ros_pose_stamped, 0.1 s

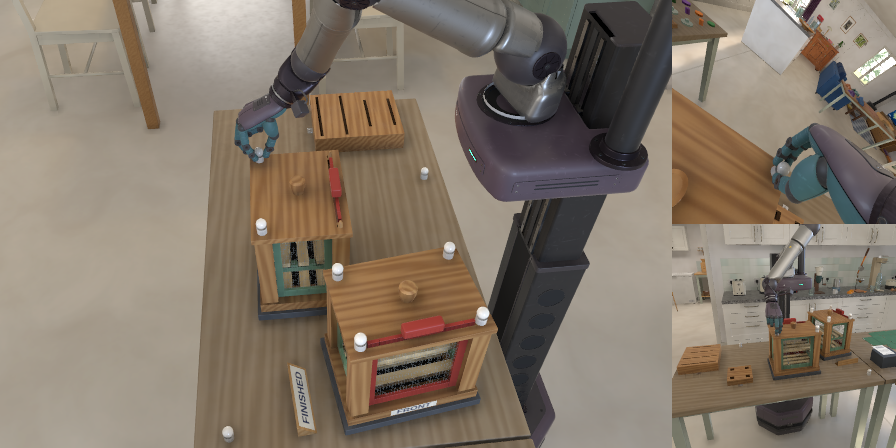R 535 -147 1093, 2 -1 -100, 100 0 2, 9, tips 15 33 124, 25 55 125, 6 59 125, -10 43 56, -22 42 50. Base. Camera 478 871 1915, -7 -69 -72, -99 11 0
pose: {position: {x: 0.5347, y: -0.1472, z: 1.0933}, orientation: {x: 0.707, y: 0.707, z: 0.006, w: 0.012}}
gripper: {position: 0.0091}
thumb: {thumb_x: 0.0150, thumb_y: 0.0325, thumb_z: 0.1239}
index: {index_x: 0.0245, index_y: 0.0546, index_z: 0.1254}
middle: {middle_x: 0.0059, middle_y: 0.0587, middle_z: 0.1251}
ring: {ring_x: -0.0104, ring_y: 0.0432, ring_z: 0.0556}
little: {little_x: -0.0220, little_y: 0.0421, little_z: 0.0505}
base: {forward: 0.0000, left: 0.0000, turn_left: 0.000}

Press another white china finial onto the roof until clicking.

pose: {position: {x: 0.5348, y: -0.1475, z: 1.0911}, orientation: {x: 0.707, y: 0.707, z: 0.006, w: 0.012}}
gripper: {position: 0.0000}
thumb: {thumb_x: 0.0161, thumb_y: 0.0484, thumb_z: 0.1189}
index: {index_x: 0.0225, index_y: 0.0472, index_z: 0.1226}
middle: {middle_x: 0.0056, middle_y: 0.0500, middle_z: 0.1211}
ring: {ring_x: -0.0106, ring_y: 0.0436, ring_z: 0.0554}
little: {little_x: -0.0216, little_y: 0.0420, little_z: 0.0504}
base: {forward: -0.0001, left: -0.0001, turn_left: 0.000}
